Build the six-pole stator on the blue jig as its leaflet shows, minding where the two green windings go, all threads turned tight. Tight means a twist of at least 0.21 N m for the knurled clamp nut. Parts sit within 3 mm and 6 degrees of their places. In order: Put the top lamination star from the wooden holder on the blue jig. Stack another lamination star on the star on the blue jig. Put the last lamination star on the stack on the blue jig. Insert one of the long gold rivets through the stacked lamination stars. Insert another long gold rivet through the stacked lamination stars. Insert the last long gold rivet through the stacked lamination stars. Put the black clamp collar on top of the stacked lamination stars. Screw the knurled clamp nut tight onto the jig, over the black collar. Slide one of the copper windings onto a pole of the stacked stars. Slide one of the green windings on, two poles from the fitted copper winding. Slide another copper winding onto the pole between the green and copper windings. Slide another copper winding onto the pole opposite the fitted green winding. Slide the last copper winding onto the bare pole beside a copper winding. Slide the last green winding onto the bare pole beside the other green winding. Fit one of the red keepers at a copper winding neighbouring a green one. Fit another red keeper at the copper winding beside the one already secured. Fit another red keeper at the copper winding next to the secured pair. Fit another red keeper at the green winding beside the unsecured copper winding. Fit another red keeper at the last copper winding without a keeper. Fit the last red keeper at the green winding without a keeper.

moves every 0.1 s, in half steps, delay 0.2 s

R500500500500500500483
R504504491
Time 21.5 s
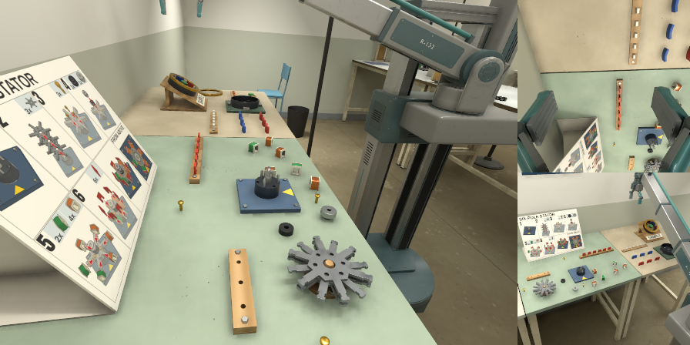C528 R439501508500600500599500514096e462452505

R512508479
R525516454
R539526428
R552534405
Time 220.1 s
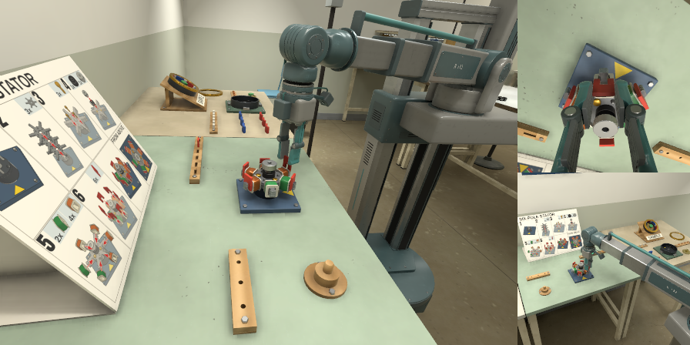C528 R522566397500600500561500421023e543511409

R500512500
R500512500
R500512500
R500512500
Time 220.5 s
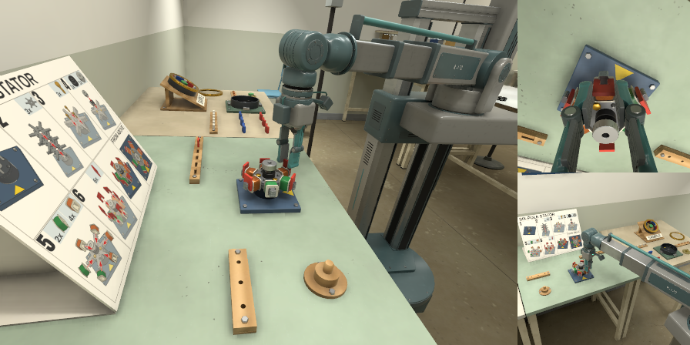C528 R522568397500600500561500421023e543513409

hold
hold
hold
R500502500500500500510
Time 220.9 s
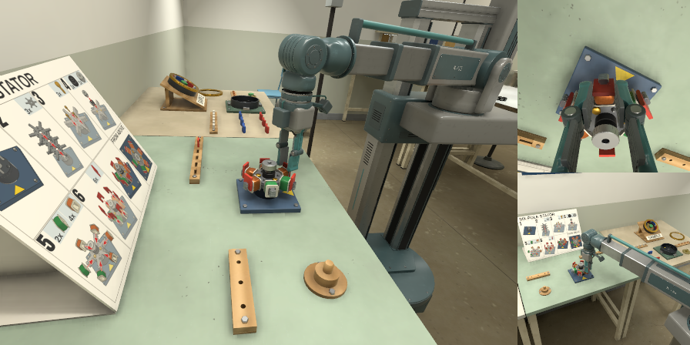C528 R522570397500600500561500421023e543514409

R500502500500500500508
hold
hold
hold
hold
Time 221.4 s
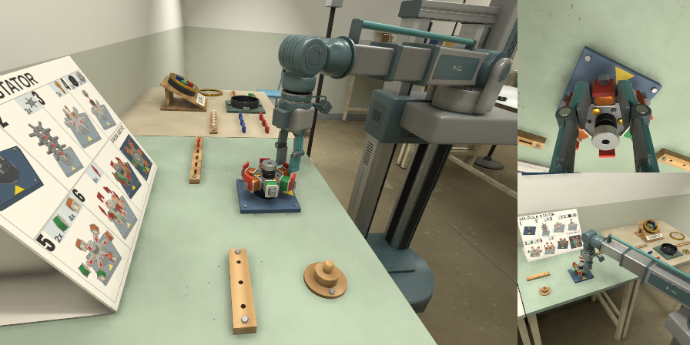C528 R522570397500600500561500421031e543514409

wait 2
R500486500
R500472500
R497454503
R490448508
R468454527500504500500
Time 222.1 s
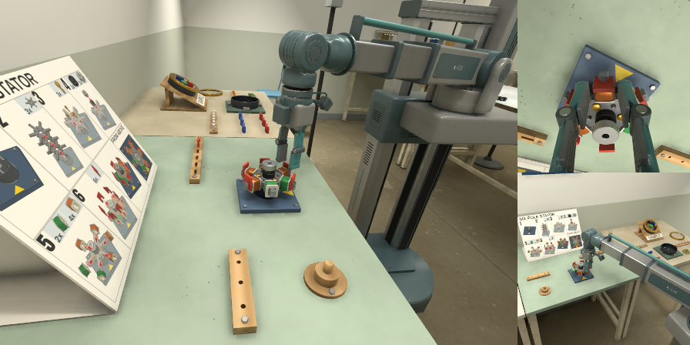C528 R522567397500600500561500421031e543513409

R444468547500510500500
R420486565500516500500
R406500576500520500500
R399512582500524500500
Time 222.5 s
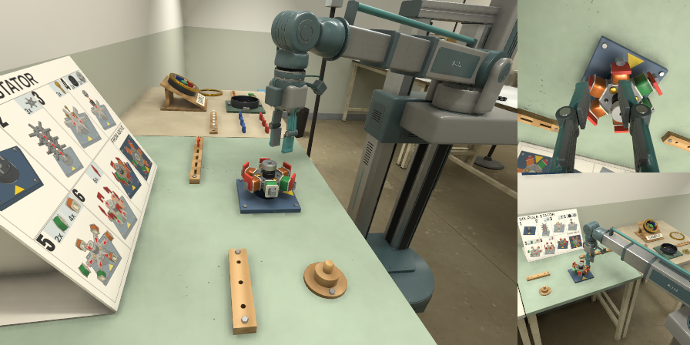C528 R516560402500600500558500419031e539506412

R399518584500526500500
R399522584499528502500
R399524584499528502500
R399524584501528503500
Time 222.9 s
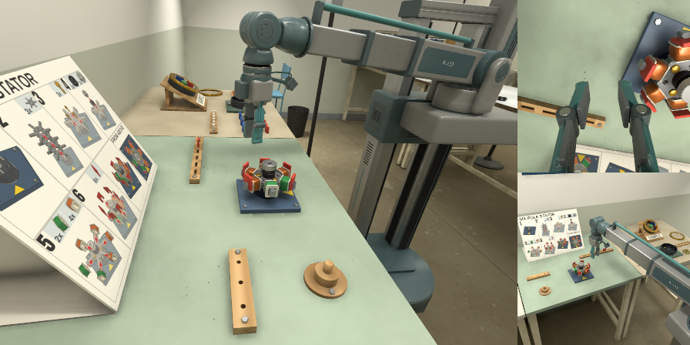C528 R499562416500600500546500411031e524507424

R399524584502528501500
R399526582500526500500
R401526583500526500500
R405524580500524500500
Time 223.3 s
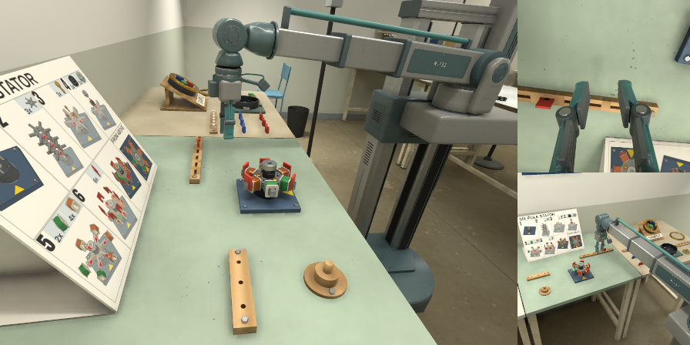C528 R481566430500600500531500405031e508510436

R413520572501522503500
R431516557501516503500
R451510540500510500500
R475506522500506500500
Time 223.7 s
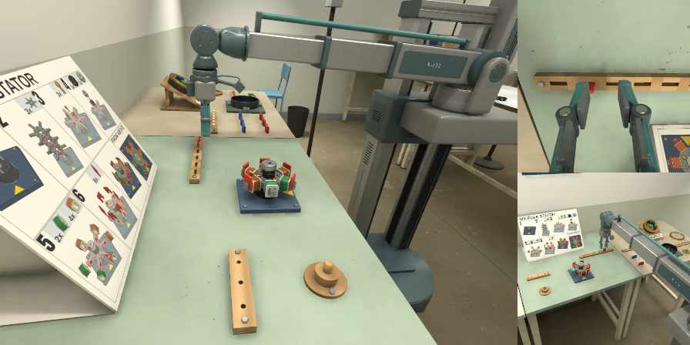C528 R467570442500600500519500402031e492514448

R489502510
hold
hold
hold
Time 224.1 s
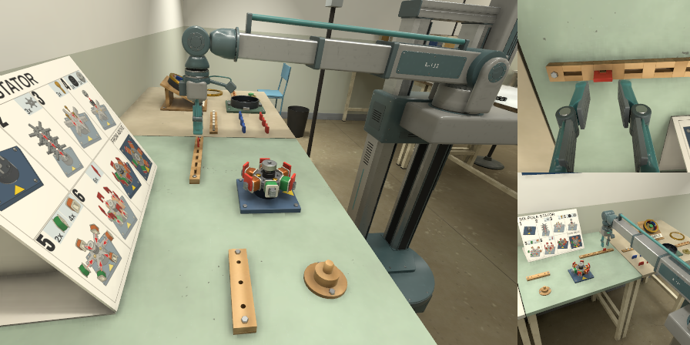C528 R461571448499600500514500401031e486515452

R500516500
R500532500
R500544500500498500500
R498542499
R500528500
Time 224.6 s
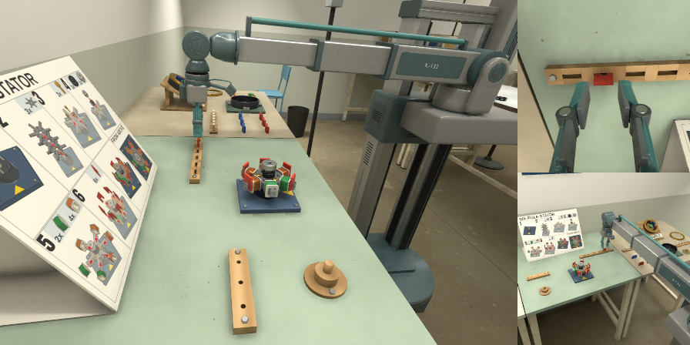C528 R461574448499600500514500401031e486517452

hold
hold
R500502500500500500469
hold
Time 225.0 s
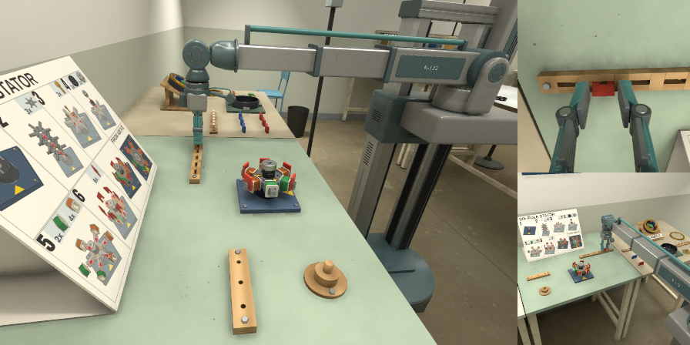C528 R461579448499600500514500401031e486522452

hold
hold
hold
hold
hold
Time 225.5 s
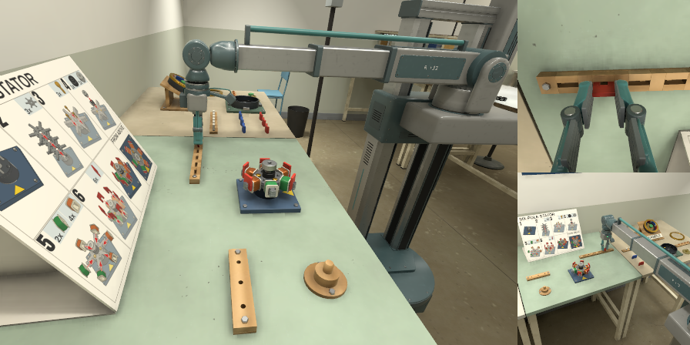C528 R461579448499600500514500401023e486522452

hold
R500484500
R501468498
R511448485500496500500
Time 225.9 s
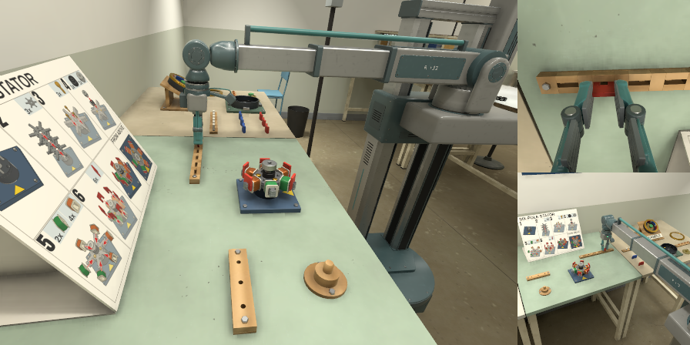C528 R461579448499600500514500401023e486522452

R524436467500490500500
R542430440500478500500
R558432421500468500500
R569440406500454500500
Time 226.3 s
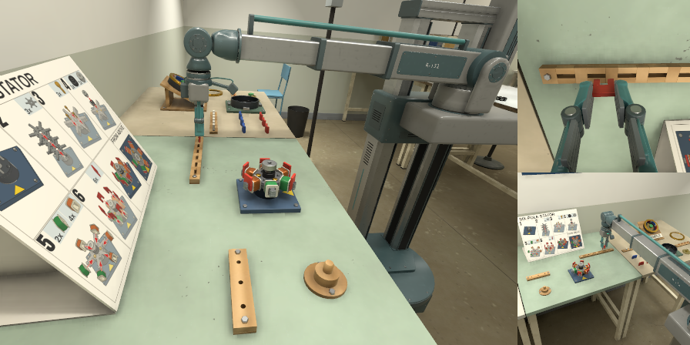C528 R463570444499600500518500402023e488516450

R573446401500444500500
R576452400501436498500
R575456398501432498500
R575460396501430498500
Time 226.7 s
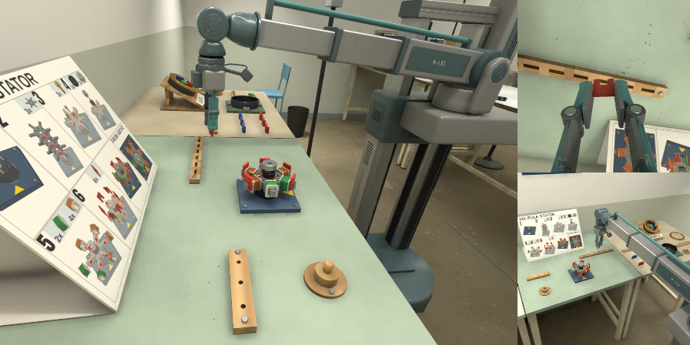C528 R475560428499600500544500410023e498506437

R574464393498430499500
R571466391498430499500
R570472389500430500500
R569484386500430500500
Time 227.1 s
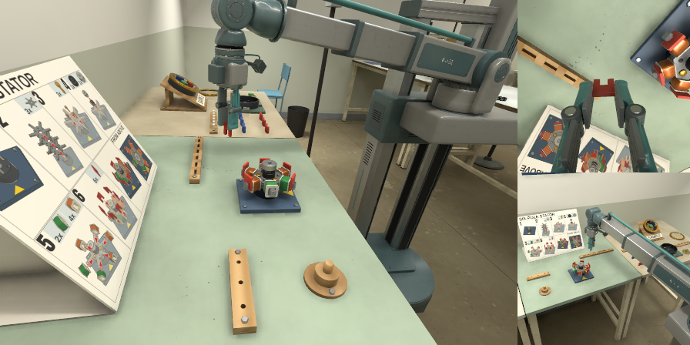C528 R487553410499600500577500436023e509500422

R570494384500430500500
R570512389501432498500
R569530395501434498500
R564552411498442499500
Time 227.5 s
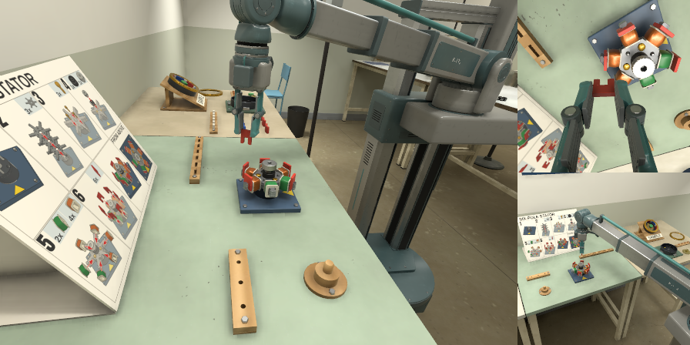C528 R499550391499600500596501472023e520497405

R559566432498452499500
R545564459498466499500
R531550479500476500500
R518530490
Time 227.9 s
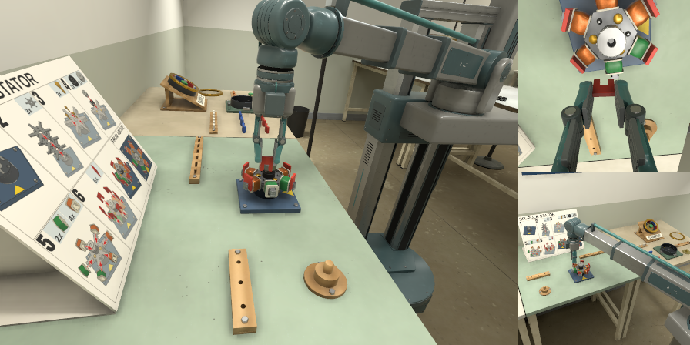C528 R510559376500600500600500505023e529503391

hold
R503504499
hold
hold
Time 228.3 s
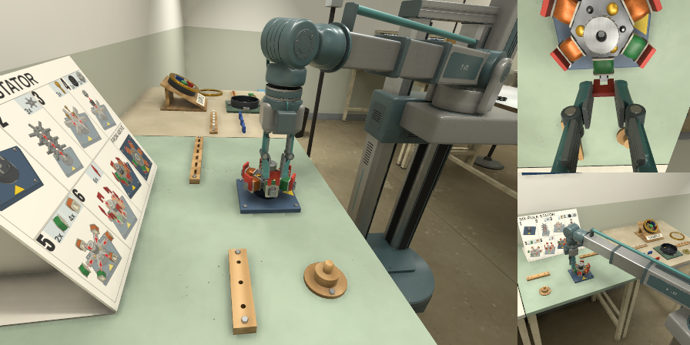C528 R513564374500600500599500513023e533509389

hold
R499502502
R499506502498498499500
R499510502
R500512500
R500512500
R500512500
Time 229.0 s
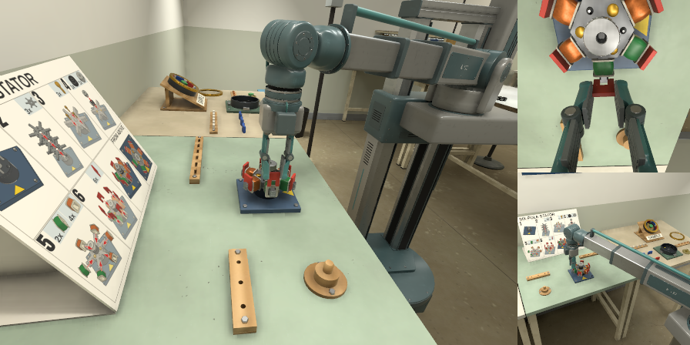C528 R513565375500600500599500514023e533510389

R500512500
R500512500
R500512500
R500512500
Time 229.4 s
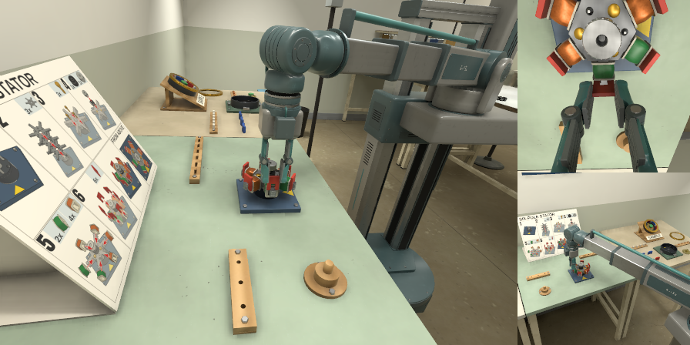C528 R513567375500600499599500514023e533512389

R500512500
R500512500
hold
R500506500
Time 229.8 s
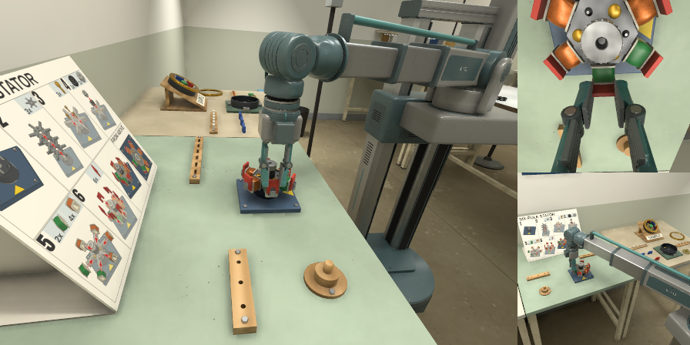C528 R513569375500600499599500514023e533513389

R500502500
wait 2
R500502500500500500510
R500502500500500500508
hold
